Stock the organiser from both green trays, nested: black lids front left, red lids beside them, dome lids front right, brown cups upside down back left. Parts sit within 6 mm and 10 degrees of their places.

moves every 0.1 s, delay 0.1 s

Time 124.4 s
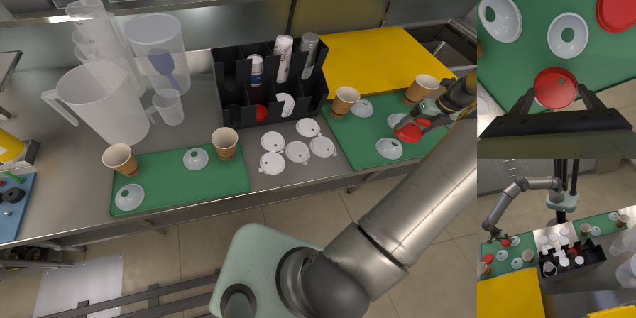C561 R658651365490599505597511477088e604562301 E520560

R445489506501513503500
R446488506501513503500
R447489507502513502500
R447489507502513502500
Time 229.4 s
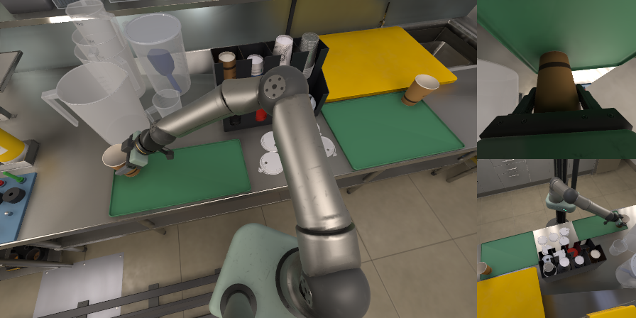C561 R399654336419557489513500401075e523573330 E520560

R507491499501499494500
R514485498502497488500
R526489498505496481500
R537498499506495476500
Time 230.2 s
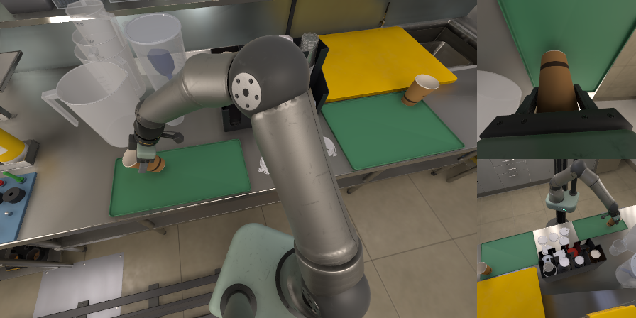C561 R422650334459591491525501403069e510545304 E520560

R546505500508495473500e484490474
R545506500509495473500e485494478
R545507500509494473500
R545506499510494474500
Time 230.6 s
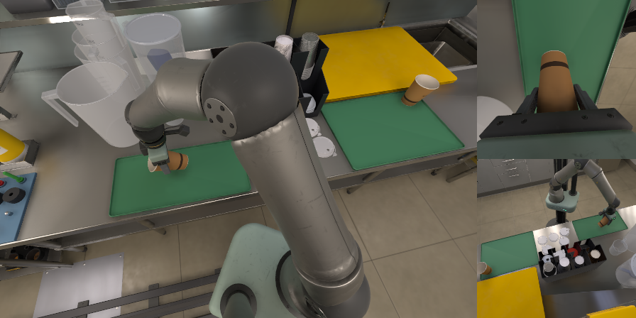C561 R441652334497600500533501406068e503540292 E520560

R545506500510494474500
R541508501510495475496
R530515501508496480509
R518520500506497486500
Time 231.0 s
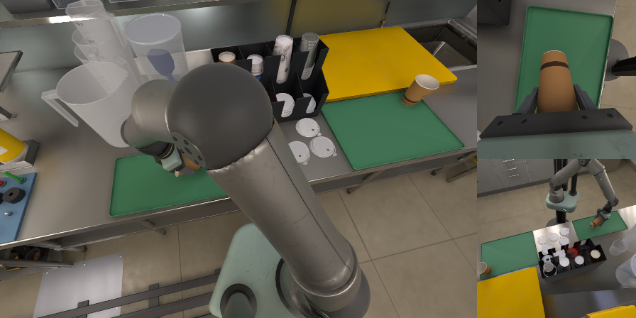C561 R460655334532594515541501409068e496540284 E520560

R509521500503498492500
R503516500
R500508500
R500503500
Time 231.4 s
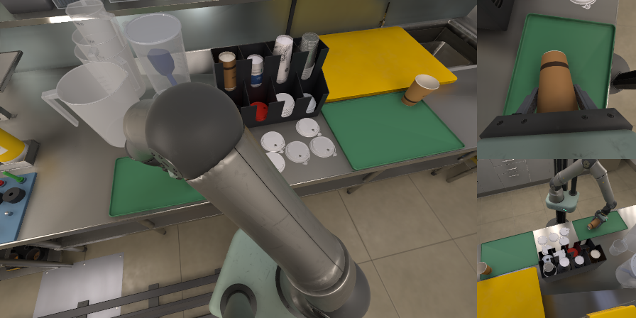C561 R463663334541589519543500410068e489545284 E520560

hold
R500500500
R500500500500500500528
hold
R500500500
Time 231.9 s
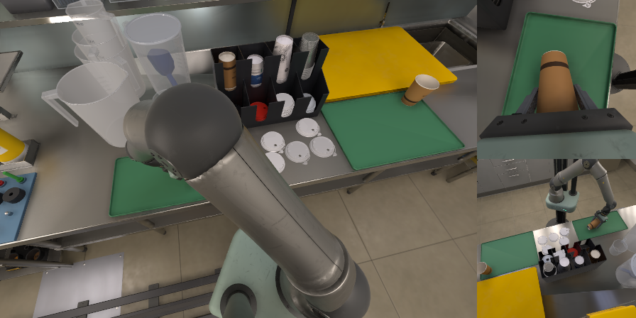C561 R463663334541589519543500410073e489545284 E520560

hold
R500500500499500502500
R502501501496500508500
R504501502492500515500
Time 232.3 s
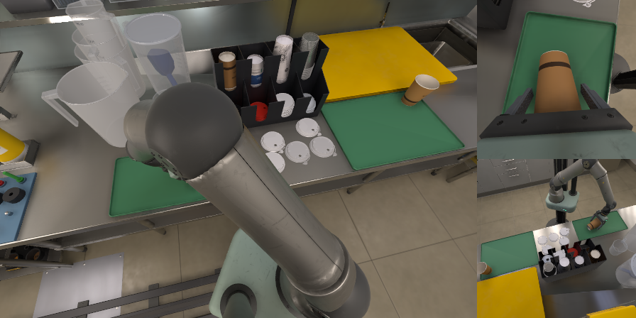C561 R463663334540590519543500410096e489545285 E520560

R505501502489500522500
R505501502487500526500
R506501503487500527500
R506500503487500527500
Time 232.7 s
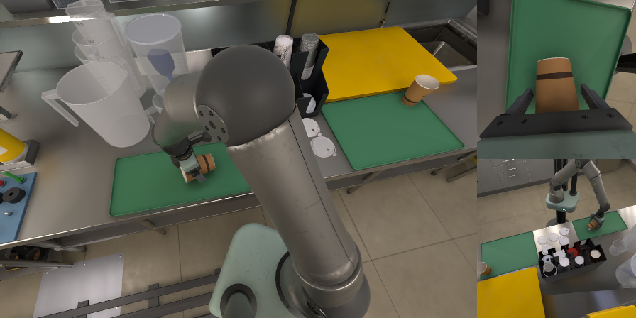C561 R465664334511599505543500410096e505539292 E520560

R506500503486500527500e552502530
R506499503486500528500e550508530
R505500503486500528500e555516535
R506499504486500528500
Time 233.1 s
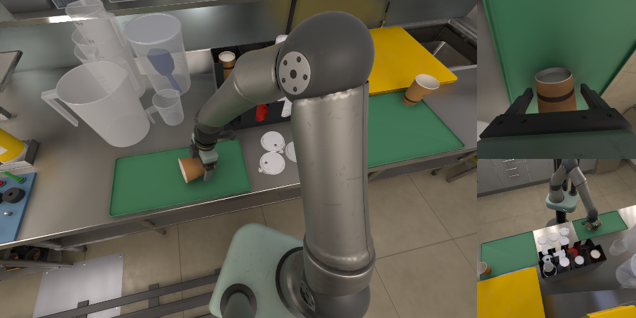C561 R467664335471595486543500410096e527539304 E520560

R506499504486500528500
R507498504486500528500
R507497504486500528500
R507497504487500527500
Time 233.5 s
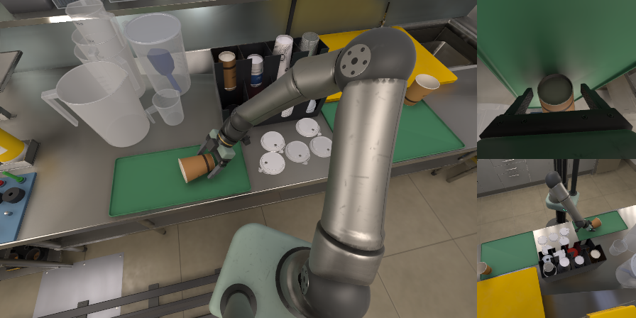C561 R470663337436571469543500410096e554553320 E520560

R507498504489500523500
R506499503492500517500
R503499501495501510500
hold
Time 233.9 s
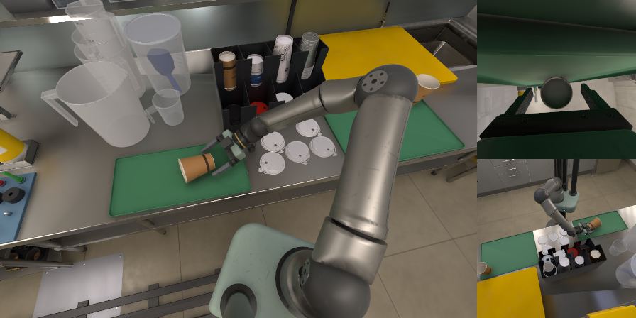C561 R473662339417540461543500410096e573573327 E520560

R500500500500500500500
hold
R500501500500500500460
R500501500500500500460
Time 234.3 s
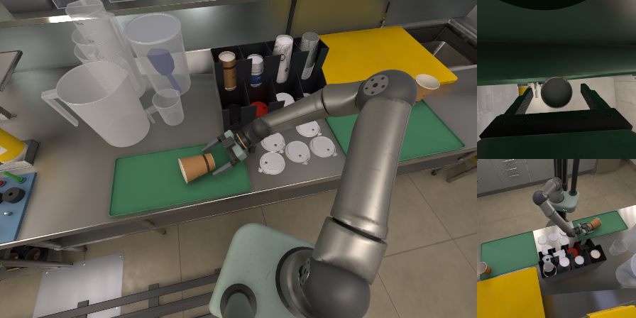C561 R474662339416537461543500410096e575574328 E520560

R500500500500500500460
R500500500500500500489
R500497500500499499500
R500484500501498497500
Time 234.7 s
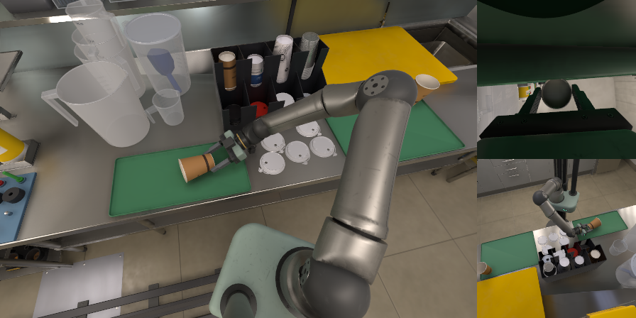C561 R473662339416537461543500410060e575575328 E520560

R501471501504495495500
R504465507509490491500
R505464513514486486500
R506464515516484484495
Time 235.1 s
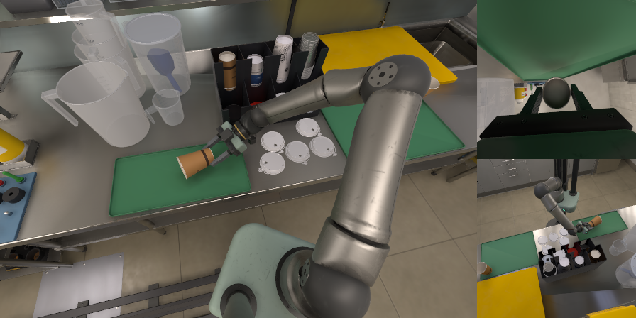C561 R474652340423547457550503414056e569561323 E520560

R507465517517483483500
R507466519518482483500
R507465520518482484500
R508463521519482485500
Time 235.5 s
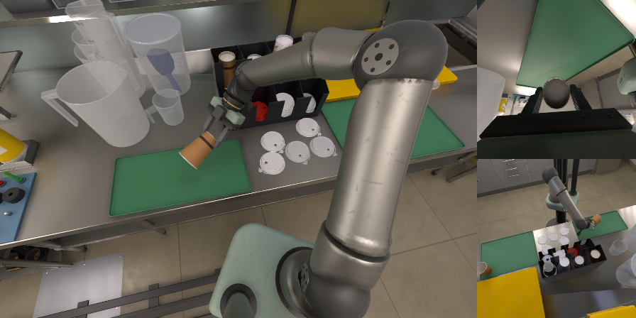C561 R478636347450574456571507430054e553544312 E520560

R508463522520483485496
R507461522521483487508
R506460524522483488500
R506459525523483490500e491486481
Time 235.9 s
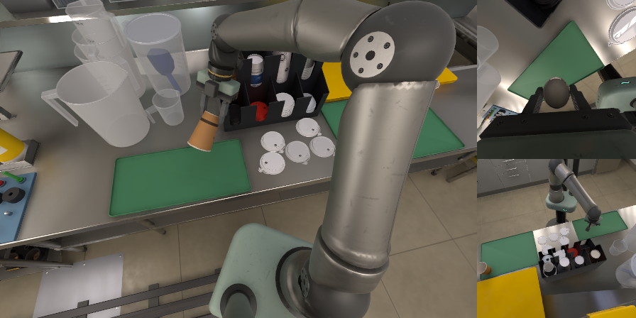C561 R481620357478593472588507454053e543536303 E520560

R505459525523482492500
R505458526524483493500
R504458526524483495500
R504457530524482496500
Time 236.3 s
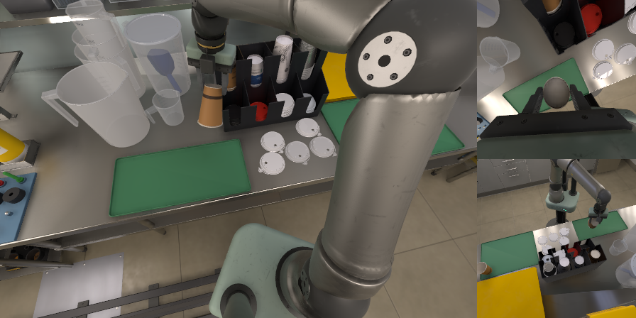C561 R484602368495600503598506481053e540530294 E520560

R505460536523483496500
R505468544520486497500
R506478551516489499500
R507490555511492500500
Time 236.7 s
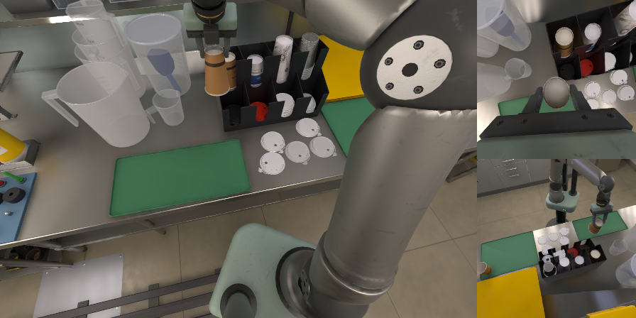C561 R486584384496594535600502507053e540528289 E520560

R507498555507495500500
R507501556505497501500
R507502554505497501500
R507502545504497501500
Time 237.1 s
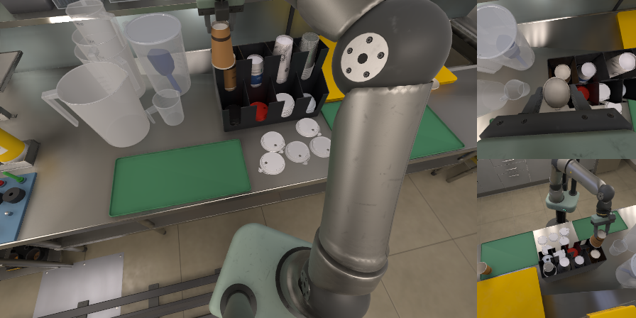C561 R489582408492589545599500517053e539537303 E520560

R505502533503498501500
R502502517
R500501505
hold
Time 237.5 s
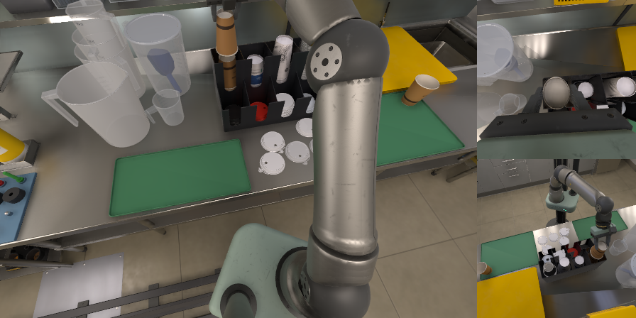C561 R492582422490587549598500520053e537546313 E520560

hold
R500510500
R500519500500500501500e508500500
R500528500e510500501
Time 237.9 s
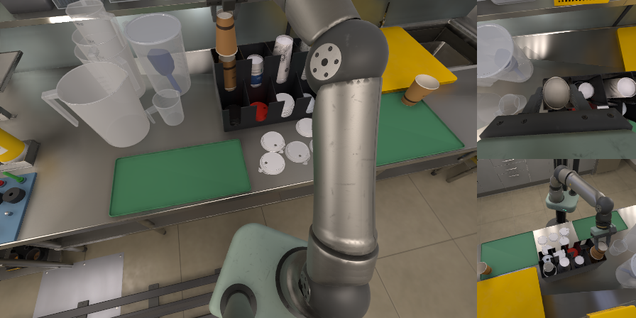C561 R492584423490587549598500520053e537546313 E520560

R501532500
R500529500
R500524500
R500520500
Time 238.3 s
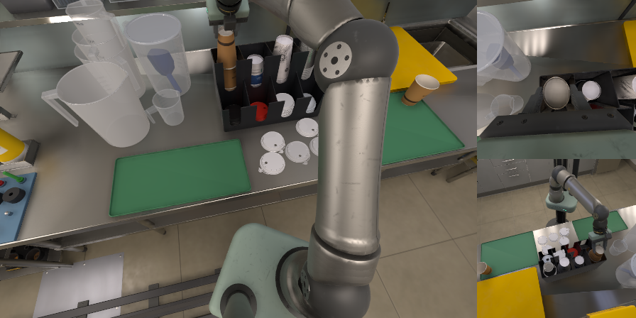C561 R492596423489587549598501520053e540546314 E520560

R500517500
R500510499
hold
hold
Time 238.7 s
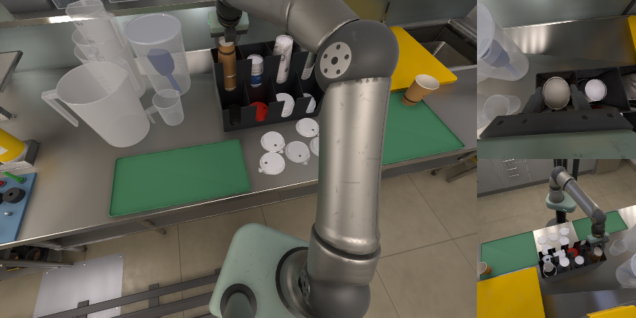C561 R492603423489586549598501520054e541546314 E520560

hold
R500500500500500500540
R500500500500500500540
R500500500500500500537
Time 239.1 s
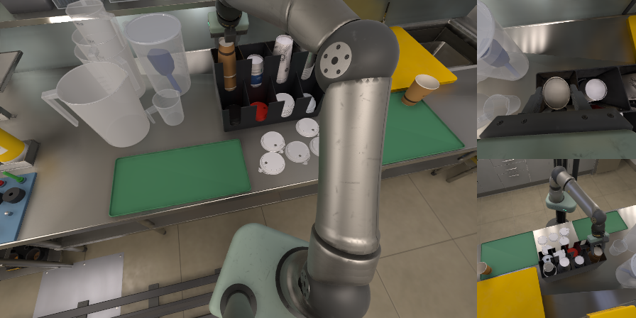C561 R492603422489587549598501520059e541546314 E520560

hold
R501493498
R504480495
R512477485499499500500
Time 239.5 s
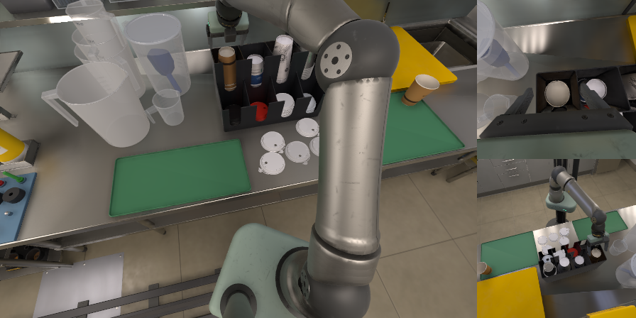C561 R492602422489587549598501520096e541546314 E520560

R525485473498498499500
R535492465497497499500
R538495463496496498500
R541500467495494497500
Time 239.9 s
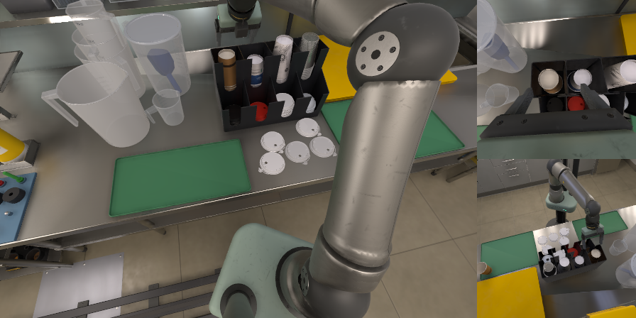C561 R501595412489588547597501522096e548537303 E520560

R545504472493492495500
R549509480491489493500
R550514489490486491500e523506503
R551517496489485490500e523512513
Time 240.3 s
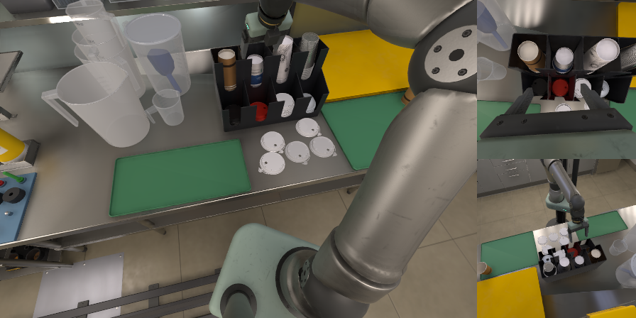C561 R521596399490592537594496534096e557531293 E520560

R552518499488485489500
R551518500488484489500
R552519501488484489500
R552519501488485489500
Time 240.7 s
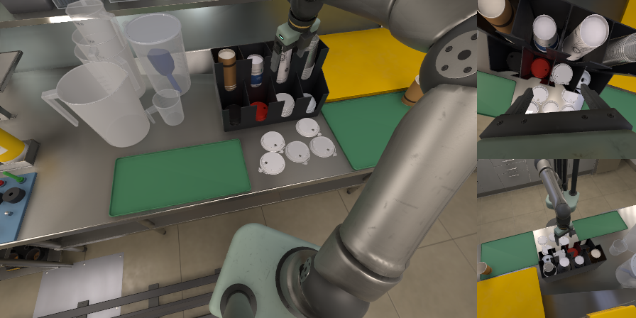C561 R543604397498598519582490557096e566536299 E520560

R552518500489485489500
R552517500489484489500
R553517501488484488500
R552517502489484488500
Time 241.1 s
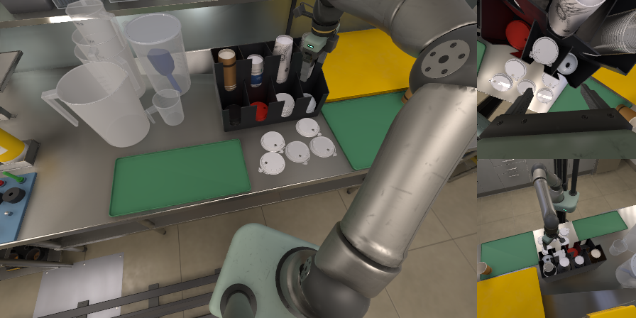C561 R566612397512599502564491576096e571544307 E520560

R552517502489484488500
R553516501490485488500e511519513
R552517503492485487500
R553516504495485486500
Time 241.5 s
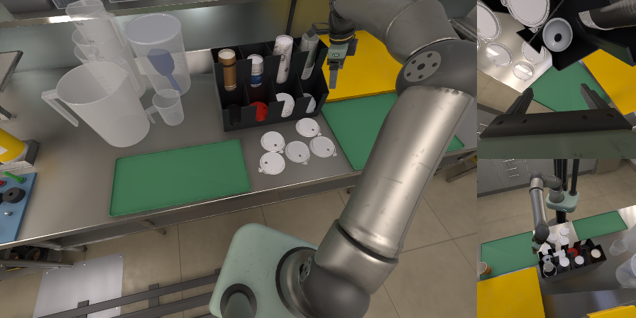C561 R590620397530595491542496591096e576553313 E520560

R552515505498484486500
R553516505500484485500
R553515506502484484500
R552515507503484484500
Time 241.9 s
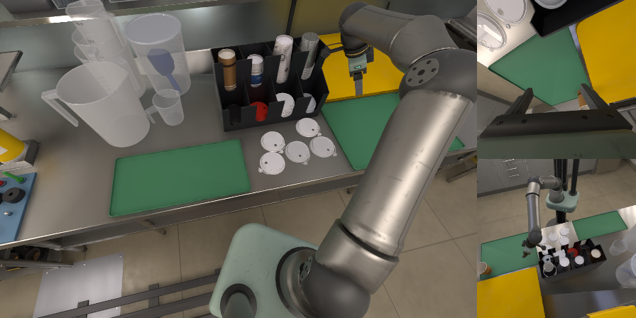C561 R613627399551586495519495598096e580556314 E520560

R552514507503484484500e513501493
R552514507503484484500e514503494
R551515507503483484500e512503496
R551514507503483484500e512505497
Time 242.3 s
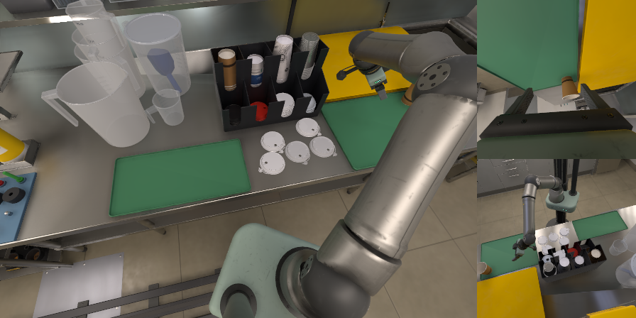C561 R637633402569571512493491599096e585557312 E520560

R551514507504484484500e512509499
R550515507504484485500e513513501
R549514507503483485500e516516501
R549514509503483485500e521522501
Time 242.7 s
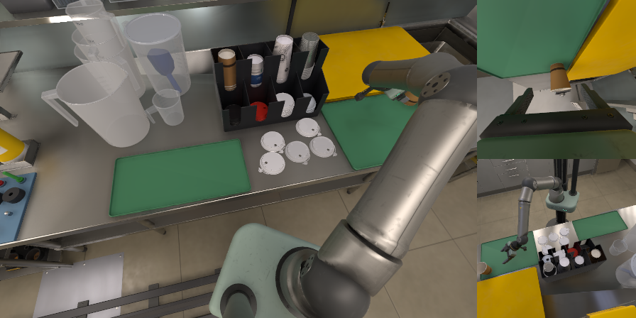C561 R659639404579552532467492594096e591561311 E520560

R548514511504483485500e527529500
R541514512505484486500
R532511513505487489500
R520506511504491494500
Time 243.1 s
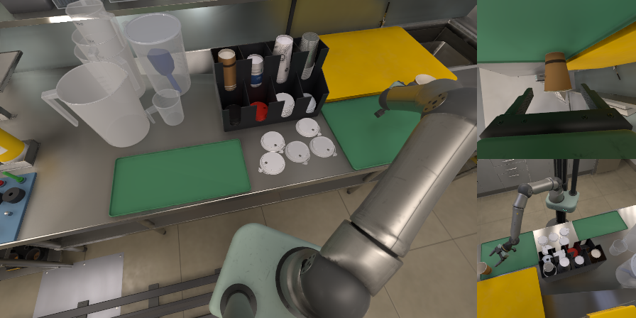C561 R680645408578532553444499583096e601573311 E520560

R508502506502496498500
hold
hold
hold
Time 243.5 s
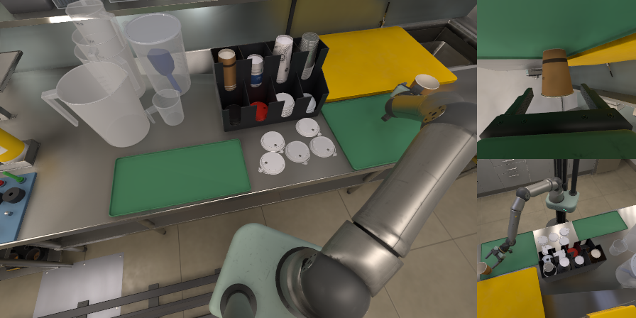C561 R686647411576526560438500578096e606579311 E520560

R510504508500500500514
R519508516
R524511521
R525508521
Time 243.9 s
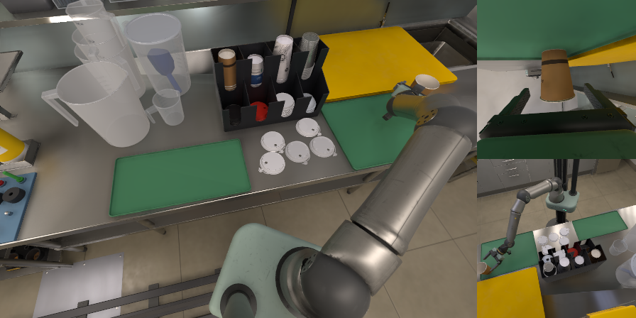C561 R690649414575526560438500578110e606585313 E520560

R522508518
R516506514
R508502507
R502500503
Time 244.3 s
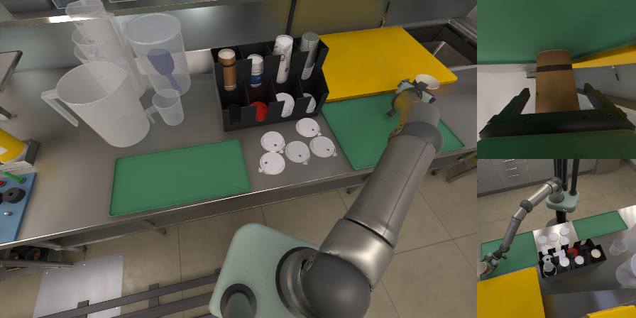C561 R699652422576526560438501578110e606603319 E520560

hold
hold
R500500500501500500460
R500500500501500500460
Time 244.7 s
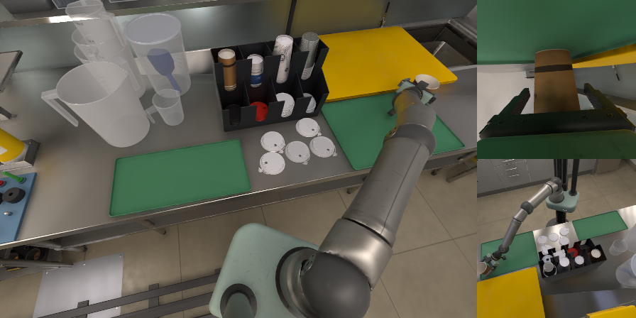C561 R700652423575526560438500578110e605605319 E520560

R500501500500500500462
hold
R499499499499500501500
R496491494497503505500
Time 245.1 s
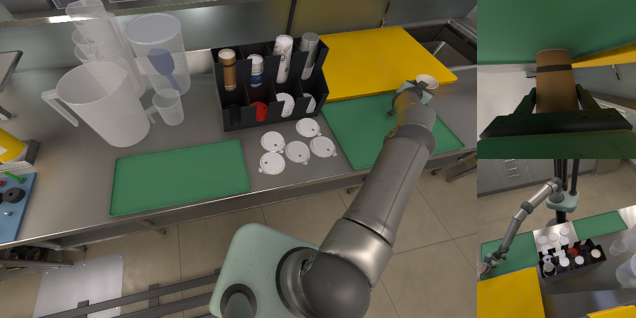C561 R700652423575526560438500578073e605605319 E520560

R492483486494507510500e496461495
R483487473491511517500e500450488
R476499461488513522500e503449481
R469504458487514524497e505457478
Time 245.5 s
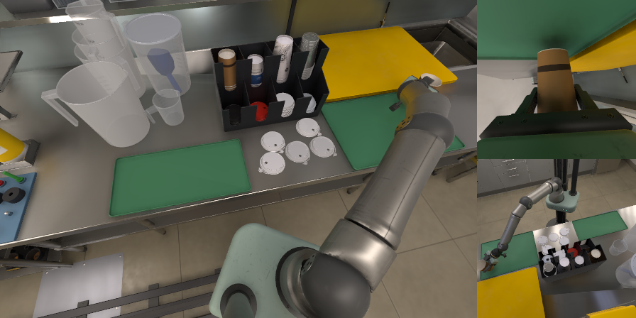C561 R696647416576541550446497584069e605590316 E520560

R468505457488514524500e508467477
R467506457489514525500
R467506457489514526500
R466506457491513526500
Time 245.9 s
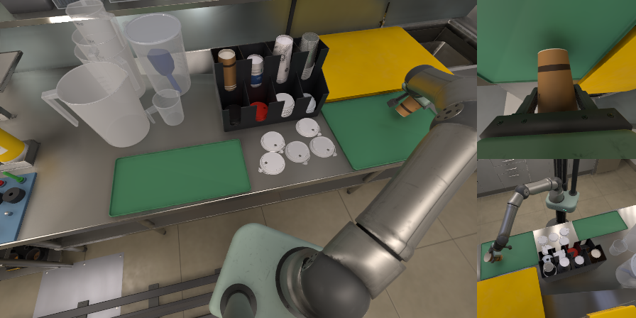C561 R682649398563573526465496594068e607575307 E520560

R466507457493513526500
R466507458494514527500
R466508459495515527500
R466508459496515527500
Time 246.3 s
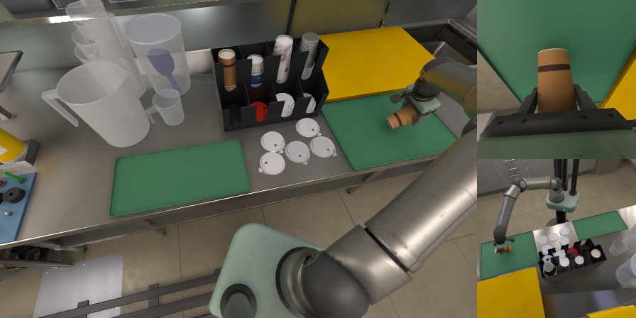C561 R667652380533594508486496599068e611568297 E520560

R467508462497514526500e518500472
R474514471498512522500
R483520480498509517500
R491522490499505511500
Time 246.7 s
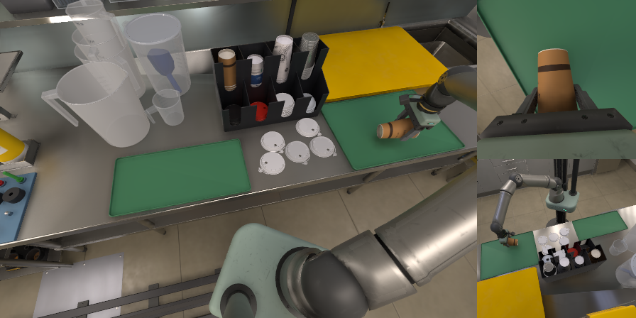C561 R653656365498600502507498600068e618567287 E520560

R497518496
R499510499
R500504500
R501501500
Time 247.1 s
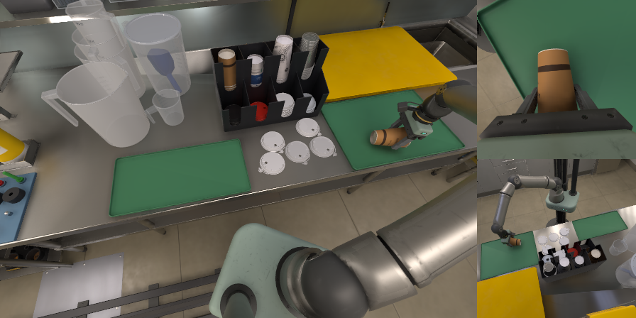C561 R650663362489599501512500599068e621572285 E520560

hold
R500500500500500500528
hold
hold
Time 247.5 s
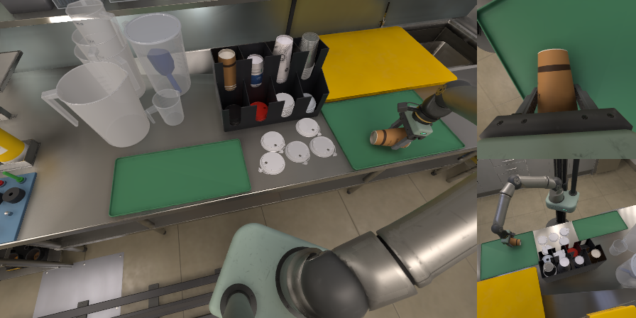C561 R650663362489599501512500599082e621572286 E520560

hold
R500500500500501499500
R498500500499500493500
R495499501498500485500
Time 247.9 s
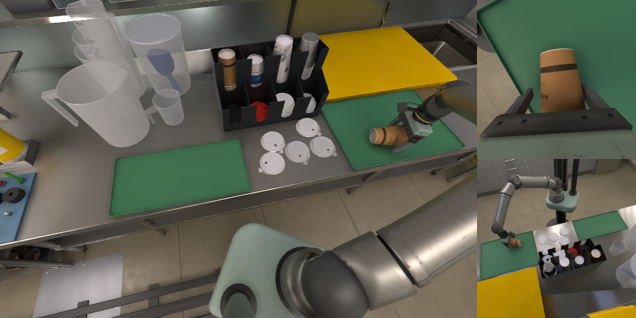C561 R650663362489599501512500599096e621572286 E520560

R493498502498500478500
R493499501497500474500
R492499500497500473500
R491498501497500472500
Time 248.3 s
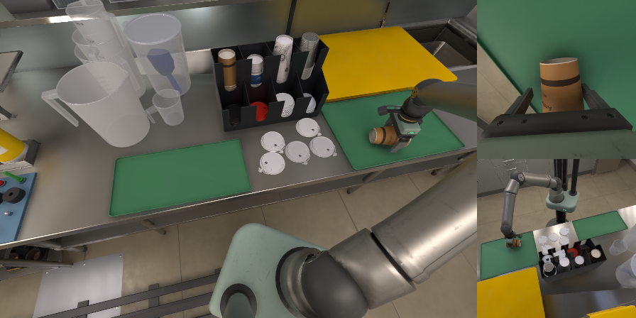C561 R648663363519598497512500599096e610560291 E520560

R491498501497500472500e458486529
R490499502497500472500e461495530
R491499501497500472500
R490499501496500472500
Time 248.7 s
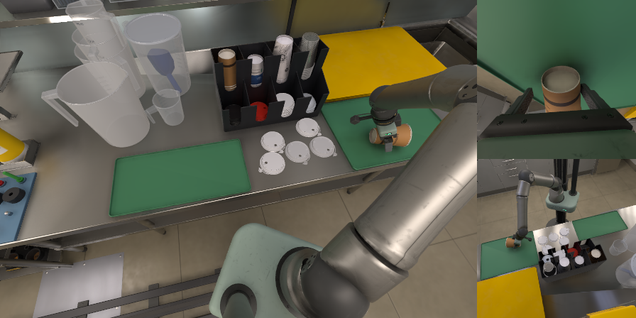C561 R644663363557582493512500599096e592553303 E520560

R489499501496501472500
R489499502497500473500
R491500501498500477500
R493500501498500483500
